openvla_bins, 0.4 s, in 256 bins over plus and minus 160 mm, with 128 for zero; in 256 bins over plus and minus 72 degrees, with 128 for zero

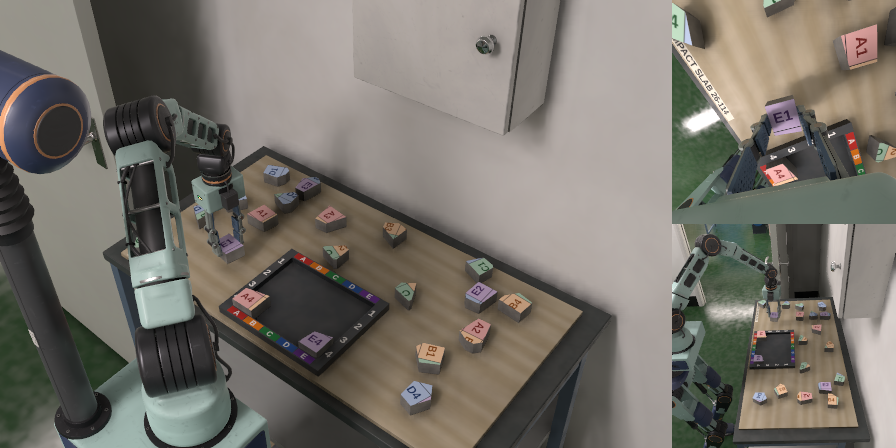R -245 38 1793, 3 75 66, 76 -44 47, 46. Base. Camera 2094, -3 -76 -65

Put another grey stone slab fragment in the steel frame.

184 141 98 129 154 151 74 128 128 128
